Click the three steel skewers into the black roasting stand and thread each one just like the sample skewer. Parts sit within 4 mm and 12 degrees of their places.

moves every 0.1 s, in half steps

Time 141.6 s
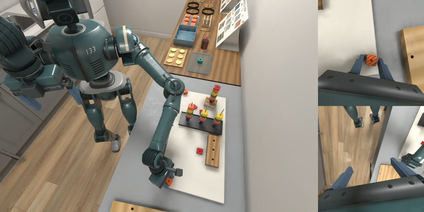C555 R427595319500600501598500518110e359552347 L513694282532593480446500416041e519628363

hold
hold
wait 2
L500498500500500500496
L500488500
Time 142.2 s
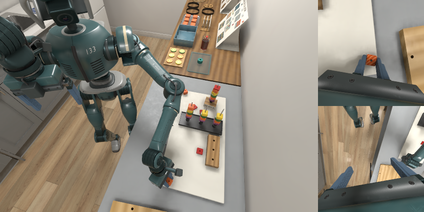C555 R427595319500600501598500518110e359552347 L513693282532593480446500416028e519628363

L501476503
L510456516500496500500
L520440533500494500500
L533436554500494500500
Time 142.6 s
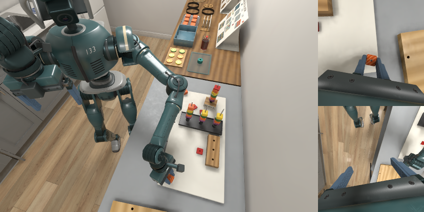C555 R427595318500600501598500518110e359552347 L514687284532593480447500415028e523624366

L540442571502492501500
L546448582502490501500
L547450585502490501500
L548450583500492500500
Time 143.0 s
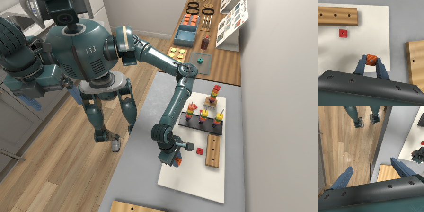C555 R427595319500600501598500518110e359552347 L524674301533593482453500412028e534619380

L548450583500492500500
L549452586503490499500
L549452586502488501500
L549452586502490501500
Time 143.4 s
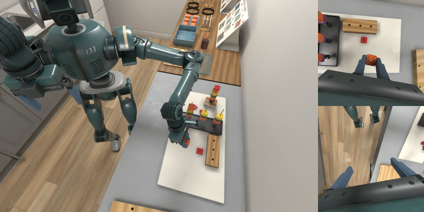C555 R427595319500600501598500518110e359552347 L534663318534593484458500409028e542615397

L549454586502490501500
L547454585500490500500
L547454585500490500500
L549454586502490501500
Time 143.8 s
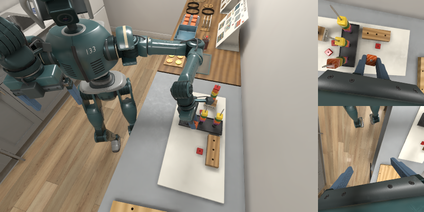C555 R427595319500600501598500518110e359552347 L544653336535593487465500406028e545611415

L549456586502492501500
L547462585500492500500
L545468580501492498500
L535484564e493500560
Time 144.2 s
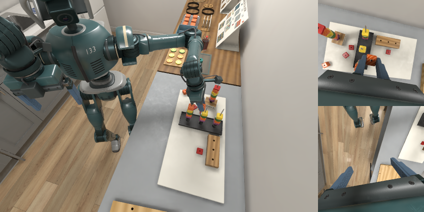C555 R427595319500600501598500518110e359552347 L553645354536593489470500404028e544609433

L524496544502496501500e494504543
L514502522e496504523
L506500507
hold
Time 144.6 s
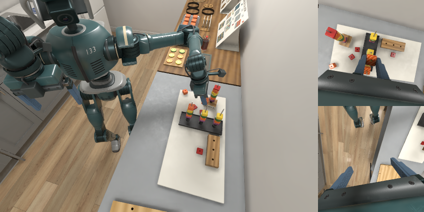C555 R427595319500600501598500518110e359553347 L557645360536593490472501404028e543609439

hold
L516502494
L528504491499500497500
L526510492
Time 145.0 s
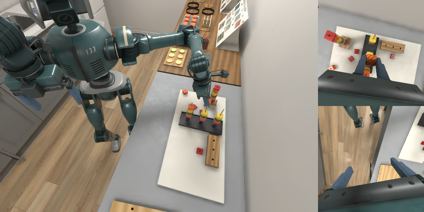C555 R427595319500600501598500518110e359553347 L560645359536593490472501404028e543609438

L513514495
L505516498500500500500
L502520501
L500526500
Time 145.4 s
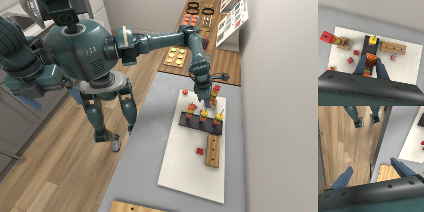C555 R427595319500600501598500518110e359553347 L561649358537593490472501404028e543609438

L500534500
L500552500
L500566500
L500552500
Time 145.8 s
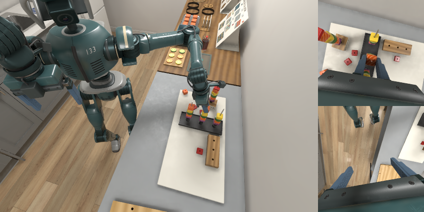C555 R427595319500600501598500518110e359553347 L561659358537593490472501404028e543609439

L500526500500500500518
L500508500
hold
hold
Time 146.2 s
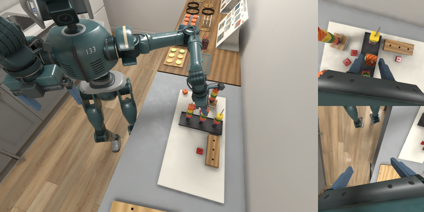C555 R427595319500600501598500518110e359553347 L561662358537593490472501404046e543609439

hold
hold
L489476504500508500500
L480456511500516500500
L477458531500522500500
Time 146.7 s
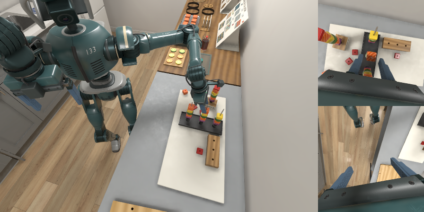C555 R427595319500600501598500518110e359553347 L559657359536593488465501406046e542609441

L479478552500526500500e478502569
L487506569500532500500e463502591
L492532576500534500497e453500599
L497548575500536500500
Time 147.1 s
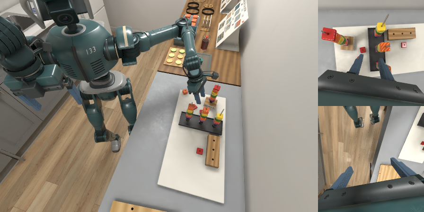C555 R427595319500600501598500518110e359553347 L556658372533593481447501415044e535609458

L497554569500536500500
L500566559502536501500
L498576548502534501500
L499584530499534502500e479504521
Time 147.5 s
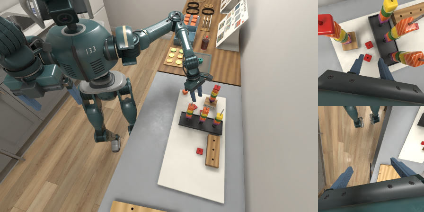C555 R427595319500600501598500518110e359552347 L556671384526593474427501431043e525607471

L500584515500530500500e496510505
L500570504500524500500
L500548500500516500500
L499524502
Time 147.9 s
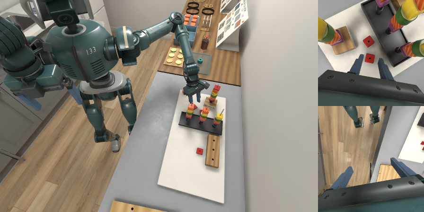C555 R427595319500600501598500518110e359553347 L556687386521593469416501446043e525608471

L499508502
hold
hold
L501522498
L503542499500498500500
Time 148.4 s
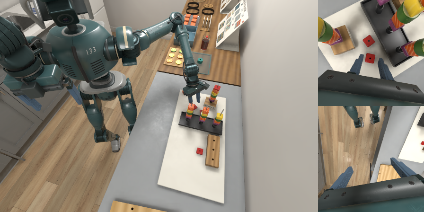C555 R427595319500600501598500518110e359553347 L556687387521593469416501446043e526608470

L503544499
L500528500
L500512500
L500504500
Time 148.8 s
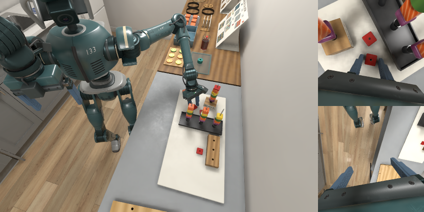C555 R427595319500600501598500518110e359553347 L556695387521593469416501445043e528609468

L500500500
L500500500500500500485
hold
hold
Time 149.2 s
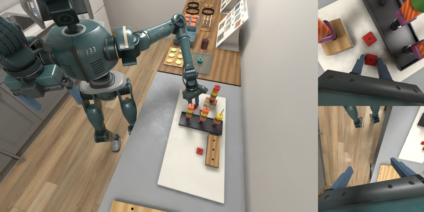C555 R427595319500600501598500518110e359553347 L556695386521593469416501445032e528609468

hold
L500498500
L500488500
L500472500500498500496
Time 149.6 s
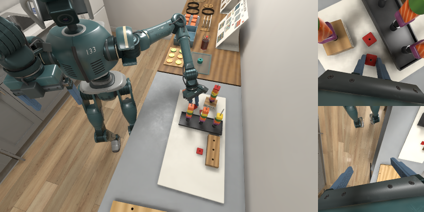C555 R427595319500600501598500518110e359553347 L556694386521593469417501445031e528609468

L498442499500488500500e485496519
L497414497502478501500e483498519
L493396490500468500500e489500510
L488394483500462500500e501502498
